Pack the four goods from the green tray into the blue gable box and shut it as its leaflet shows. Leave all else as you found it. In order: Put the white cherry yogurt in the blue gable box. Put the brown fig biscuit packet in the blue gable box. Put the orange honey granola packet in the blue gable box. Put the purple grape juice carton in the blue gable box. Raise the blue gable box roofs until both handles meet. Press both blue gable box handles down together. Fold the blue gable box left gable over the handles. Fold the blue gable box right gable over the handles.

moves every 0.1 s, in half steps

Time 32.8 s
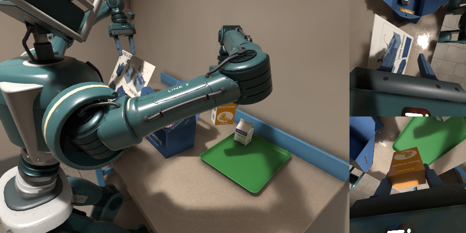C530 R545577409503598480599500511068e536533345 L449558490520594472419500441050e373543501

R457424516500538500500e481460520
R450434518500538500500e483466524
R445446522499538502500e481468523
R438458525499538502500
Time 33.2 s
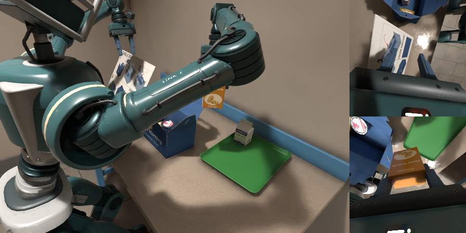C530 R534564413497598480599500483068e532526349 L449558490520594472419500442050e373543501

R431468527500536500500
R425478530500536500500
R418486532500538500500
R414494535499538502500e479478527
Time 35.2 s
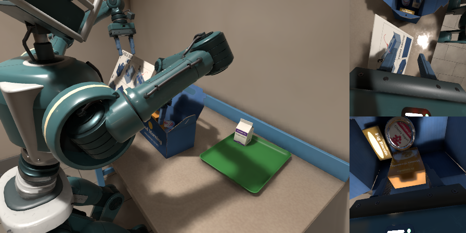C530 R483613433483598487559500419068e524530376 L449558490520594472419500441050e373543501

R500548500
R500528500501500498500
R500518500
R500510500
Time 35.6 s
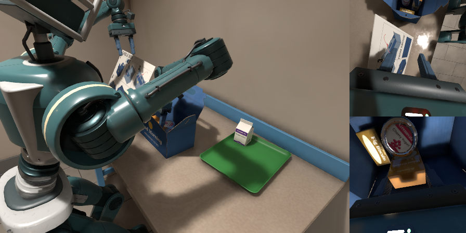C530 R483619433483598488559500419068e525534378 L449558490520594472419500441050e373543501

R500506500500500500511
hold
hold
hold
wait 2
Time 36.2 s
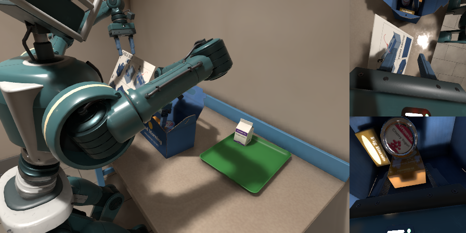C530 R483619433483598488559500419079e525534378 L449558490520594472419500441050e373543501

R500470500
R500436500
R500408500e493456475
R500396500e490452473
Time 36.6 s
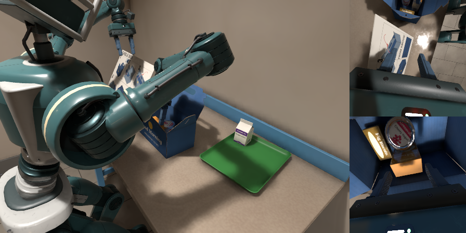C530 R483608433484598488559500419079e524529375 L449558490520594472419500441050e373543501

R500388500e487454474
R503390500499498502508e486460475
R520394499499490502500e489468477
R537404499500480500500e494478481
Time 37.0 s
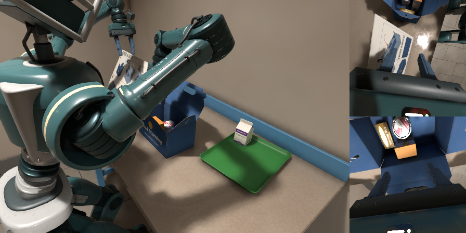C530 R485585433484598487561500421087e522520370 L449558490520594472419500441050e373544501

R556428498500472500500e502492487
R567456499500466500500e507504493
R573480501500462500500
R574492499498462499500
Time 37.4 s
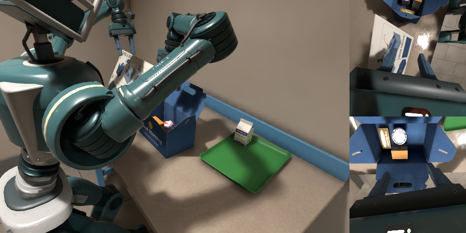C530 R496574433486598485575501434087e523520368 L449558490520594472419500441050e373543501

R573498498498462499500
R574500499500462500500
R574502499501462498500
R574502499501462498500e506512502
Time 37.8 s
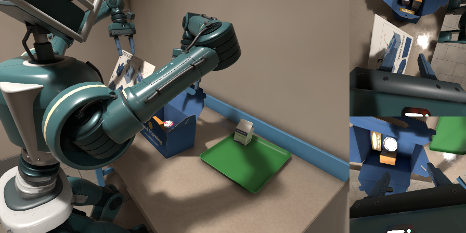C530 R513573433491598481592500460087e526525368 L449558490520594472419500441050e373543501

R573502501501462498500e504510505
R573500501498462499500e503512507
R574500499498462499500e504512508
R573502501501462498500
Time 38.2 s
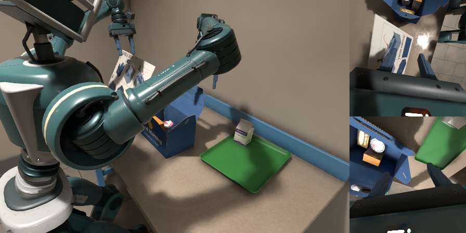C530 R529573433497598479599501487087e527527369 L449558490520594472419500441050e373543501

R573502501501462498500
R573500501501460498500
R573498501500460497500
R573498501500462497500
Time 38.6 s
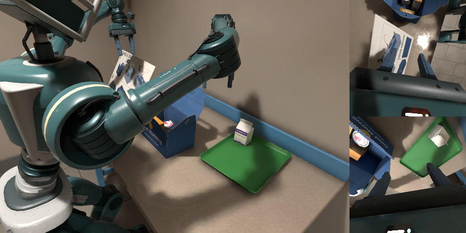C530 R544573433503598480599500515087e528530371 L449558490520594472419500441050e373543501

R573500501500462497500
R573500501502462497500
R575498502502462497500
R575498502502462497500
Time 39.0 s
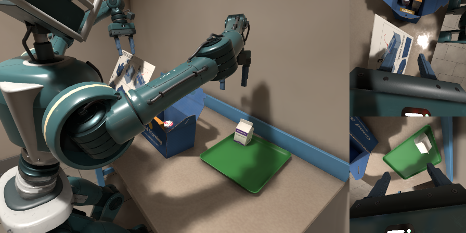C530 R560573433509598482591499541087e527533374 L449558490520594472419500441050e373543501

R574500503502462494500
R572508502502462494500
R566534503501464496500
R559562503502468497500
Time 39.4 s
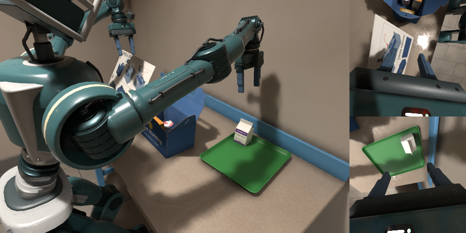C530 R575575434516598487577496564087e526537380 L449558490520594472419500441050e373543501

R538588502502480497500e522534486
R514602500e527534475
R502610501e523538477
R500604500500500500500
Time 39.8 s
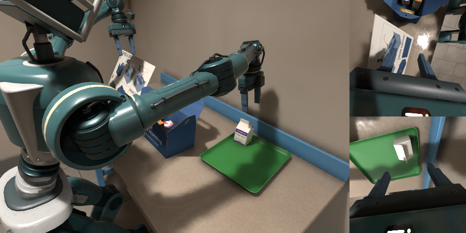C530 R580596434518598489571495570087e530545376 L449558490520594472419500441050e373543501

R500566500
hold
hold
hold
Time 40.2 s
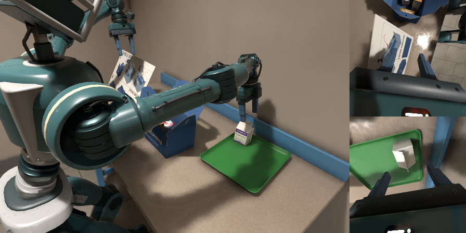C530 R580604435518598489571495571087e531549375 L449558490520594472419500441050e373543501

R500500500
hold
R500516500
R499544502
R499568502
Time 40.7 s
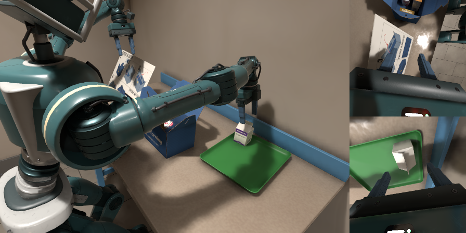C530 R579608435518598489571495571087e532551375 L449558490520594472419500441050e373543501

R499574502
R500564500
R500550500
R499534502
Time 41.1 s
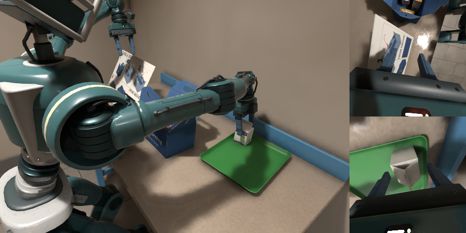C530 R579622435518598489571495570087e532558376 L449558490520594472419500441050e373543501

R500520500
R500510500
hold
hold
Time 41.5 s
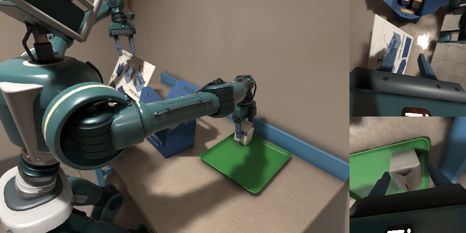C530 R579625435518598489571495570087e532560376 L449558490520594472419500441050e373543501

R500500500500500500463
hold
hold
hold
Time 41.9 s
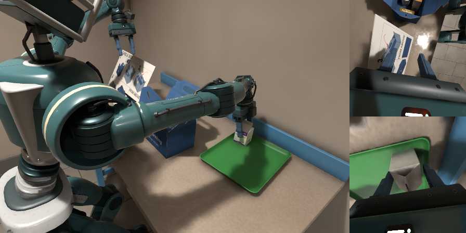C530 R579625435518598489571495570065e532560376 L449558490520594472419500441050e373543501

hold
hold
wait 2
R500496500
R500484500500500500490
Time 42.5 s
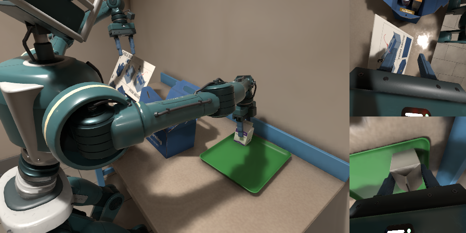C530 R579624435518598489571495570058e532560376 L449558490520594472419500441050e373543501

R500464500
R500440500e500466497
R499424502e496456499
R499416502
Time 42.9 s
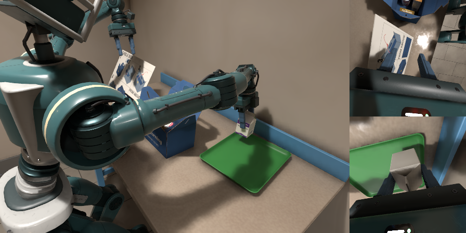C530 R579614435518598489571495571058e532554375 L449558490520594472419500441050e373543501

R500420500
R500450500
R500482500
hold
hold
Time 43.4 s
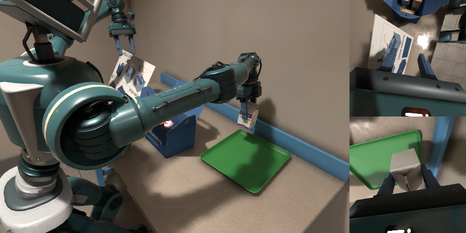C530 R579603435518598489571495570058e531549376 L449558490520594472419500442050e373543501

hold
hold
R497452500
R493408500
R477386498500502500500
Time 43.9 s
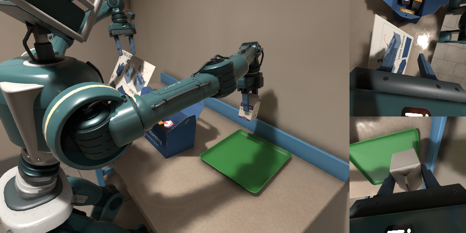C530 R578591435518598489571495570058e530545376 L449558490520594472419500441050e373543501

R460398494499504502500e489442487
R441410490498504503500e493440475
R424420485498506503500e496442465
R412430486497506505500
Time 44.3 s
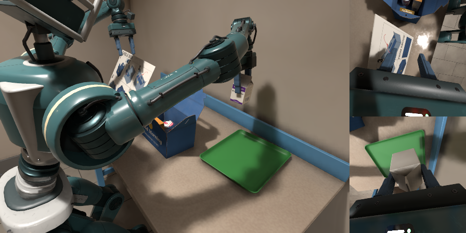C530 R565573432517598487573497568058e529533371 L449558490520594472419500441050e373543501

R406440484497506505500
R398454484498506503500
R394464483498508503500e493464465
R392474482e485456470
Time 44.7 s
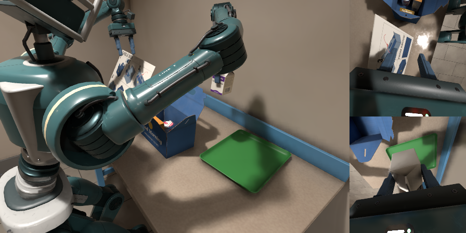C530 R544564429514598485576499564058e528525364 L449558490520594472419500442050e373543501

R388486484499506502500e484458474
R387494483499508502500e488470479
R390500483499508502500e488476486
R391508484500506503500e489482492
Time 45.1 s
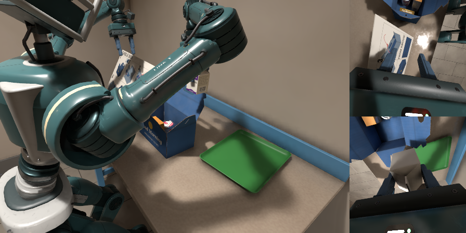C530 R521563425514598484579499561058e525518359 L449558490520594472419500442050e373543501

R393522485500506503500e490486497
R413550487e498500506
R437578492499504502500e506514512
R466602496e516528516
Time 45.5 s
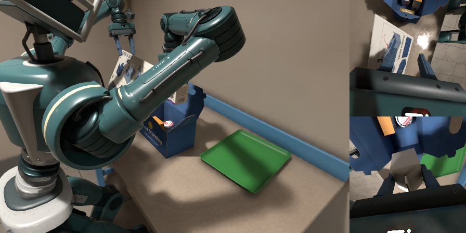C530 R505576422513598483581500559058e524517360 L449558490520594472419500441050e373543501

R488610499e522542518
R497608500e526554519
R500606500500500500500e523554519
R500602500e518546520
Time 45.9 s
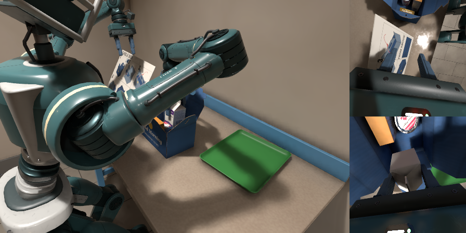C530 R505599422512598483581500558058e529527364 L449558490520594472419500441050e373544501

R500598500e514544522
R500598500e511544523
R498594499e508544523
R498574499e504536518
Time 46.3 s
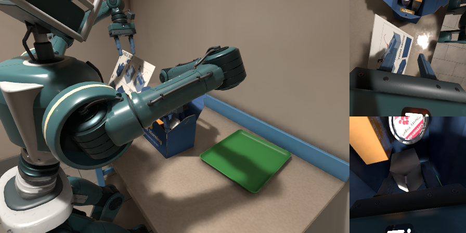C530 R505619422512598483581500558058e531537369 L449558490520594472419500441050e373543501

R500548500
R500526500
R500514500
R500508500
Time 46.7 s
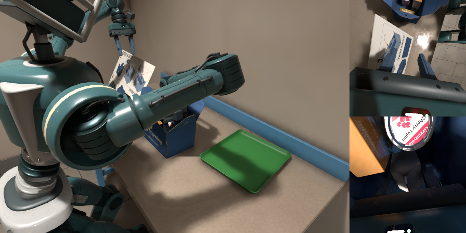C530 R505624422512598483581500558058e532541370 L449558490520594472419500441050e373543501

R500508500500500500510
R500504500500500500508
hold
hold
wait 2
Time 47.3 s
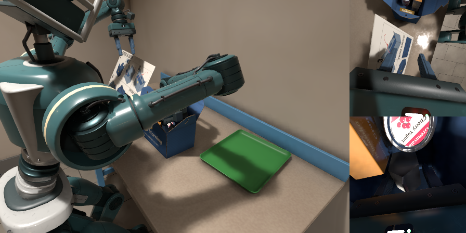C530 R505625422512598483581500558066e532541371 L449558490520594472419500442050e373543501

R500468500 L506498470
R500434500 L511498439
R500408500e492452480 L513496423
R500398500e489446477 L515496424
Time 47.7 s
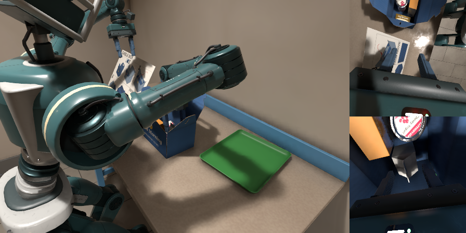C530 R505611422512598483581500559066e531535368 L451557478520594473419500441050e374542501

R499390502e487448476 L515500427
R499390502e485454480 L513502426
R503390502502500501500e485456477 L513506426
R509394509505500503484e487462476 L513510426
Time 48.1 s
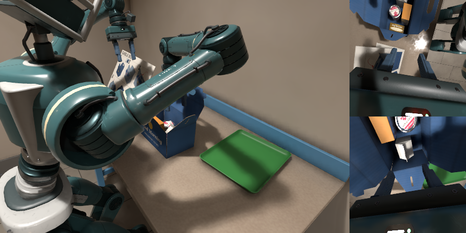C530 R505591422512598484581500558066e528525363 L454558465520594473419500441050e379539501

R524406522513500509500e497478473 L515516427
R538422537523500516500e507496473 L514520429
R551448546528500520500e516514474 L514526432
R555470551529500521500e518526481 L513528433
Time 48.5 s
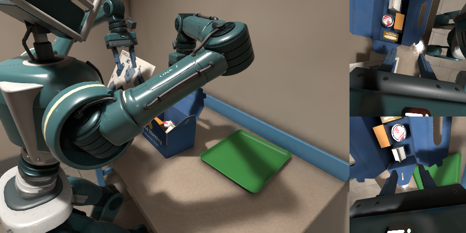C530 R513573430500600500581500558050e529523357 L457563448520594473419500441050e385536500

R557486555531500522500e520534485 L513532433
R557490555532500520500e521536491 L513532433
R558496553532502520500e521538495 L512532435
R555500551530502519500e517538500 L510532438
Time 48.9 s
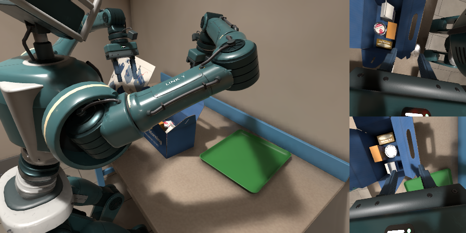C530 R523571441486597520581500558050e533531355 L460569436520594473419500441050e394533499

R536502533519500511500 L506520460
R514500512
R500500503502500501500
L499500502
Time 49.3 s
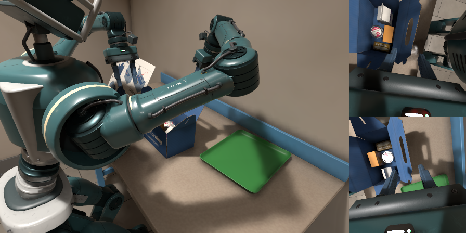C530 R528572445480594528581500558050e535534355 L460571431520594472419500441050e397532498

R500502500
hold
hold
R497498500
hold
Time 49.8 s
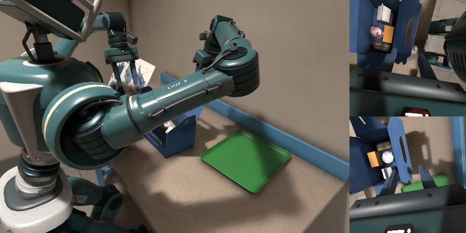C530 R528572445480594528581500558050e535534355 L460572431520594472419500441050e397532499

hold
R498500499
hold
hold
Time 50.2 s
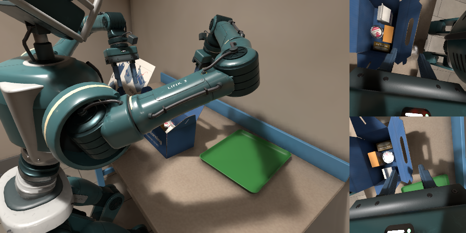C530 R527572445480594528581500558050e535534355 L460572431520594472419500441050e397532499

R501520498 L500534500
R501540496 L498566499e501520508
R501550496 L500576500499500502500e503524510
R501546498 L502564501500500500460
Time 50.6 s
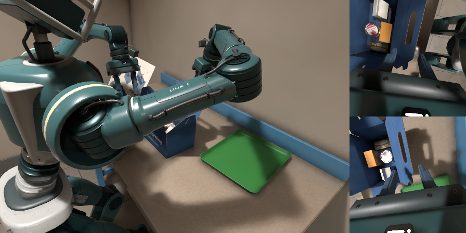C530 R527579444480594528581500558050e536537354 L461584431520594472419500441050e398535500

R500542500 L511534508500500500460
R500538500 L523502516500500500460
R497530498 L534488524500500500467
R493522495500500500460 L539490528
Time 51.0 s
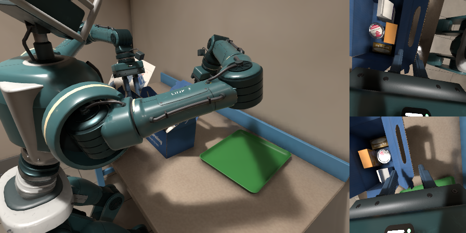C530 R527586444480594528581500558050e537541353 L466585434520594472419500442019e399538501

R490510493500500500460 L546498532
R487498491500500500462 L551504536
R485490490 L552520537e523510499
R482492487 L551534536501500498507e523514499
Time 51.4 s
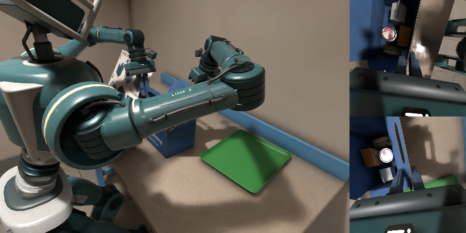C530 R524586442480594528581500558016e538541351 L476586442520594472419500442008e404540501

R479494485e498488486 L542548530e522520501
R477496484500500500496 L536550526
R476498483 L526544519
R474500481500500500503 L520536514502500501497
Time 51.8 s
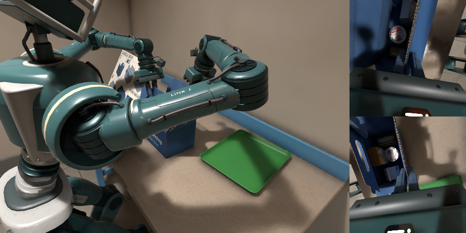C530 R519585438480594528581500558006e538539348 L483595447520594472419500442015e408544501

R472502480 L513528509
R471502482 L508524506
R471508482 L505516503
R472516480 L500508500501500498518
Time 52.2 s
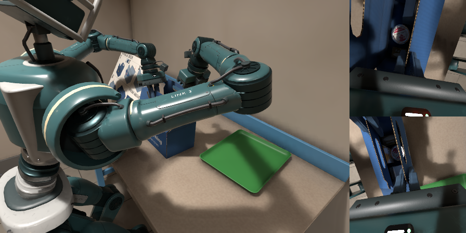C530 R513586434481594528581499558008e538539345 L485599448519594472419499442014e409546501

R472522480 L492490494
R472526480499500502505e501500488 L482472487500500500500
R467534477 L477450484
R466540476 L477434481
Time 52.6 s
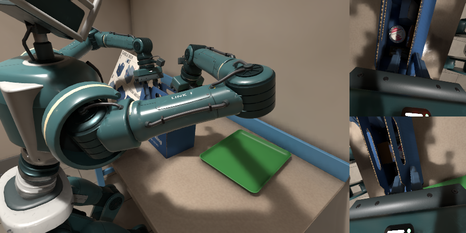C530 R507592430480594529581499558014e538539341 L481592446520594472419500442030e407544501

R471542479 L482422484e489462492
R480536486 L489416495502500501540e491456489
R487530491 L491422513507500505500
R492524494 L487438528512500511500
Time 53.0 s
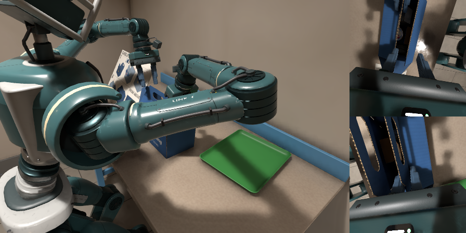C530 R503598427480594528581500558014e539541340 L478575446518595475419500442049e406536499

R495518497 L487472540518500516500
R500508500498500499516 L486504547524500517500
R508492506 L487522550528500520500
R518474513 L488524551528500520500
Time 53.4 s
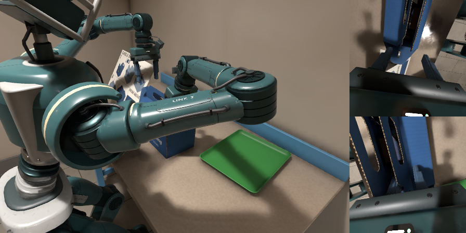C530 R504598427481594528581500558030e539542340 L475576456505600492419500441070e408532497

R524452517 L487526550528500520500
R526436519499500502530e493476507 L488526548528500520500e517486490
R518422516e490468507 L488524548528500520500e518486488
R510416510500500500540e488466506 L488520545526500519500e517490490
